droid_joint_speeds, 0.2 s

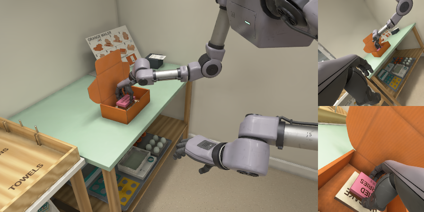R joints 3 3 84 -18 -55 37, 494 -345 804, 0 0 -100, 87 -50 0, 52, tips 15 13 125, 24 80 126, 5 81 126, -14 81 122, -34 74 109. L joints -48 48 136 70 -30 -48, 249 230 917, 20 -28 -94, -54 77 -34, 56, tips 15 -11 124, 24 -82 125, 5 -82 125, -14 -82 122, -35 -82 109. Torso joints 624. Base. Camera 386 721 1430, -6 -84 -53, -100 7 -1

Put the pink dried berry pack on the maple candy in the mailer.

[0.00, 0.01, -0.01, 0.01, 0.00, -0.02, 0.45, -0.005, -0.075, 0.008, 0.003, 0.043, 0.003, 0.000, 0.028, 0.003, 0.000, 0.015, 0.002, 0.000, 0.000, 0.000, 0.00, 0.00, 0.00, 0.00, 0.00, 0.00, 0.42, 0.000, 0.000, 0.000, 0.000, 0.000, 0.000, 0.000, 0.000, 0.000, 0.000, 0.000, 0.000, 0.000, 0.000, 0.000, 0.000, 0.000, 0.000, 0.00]
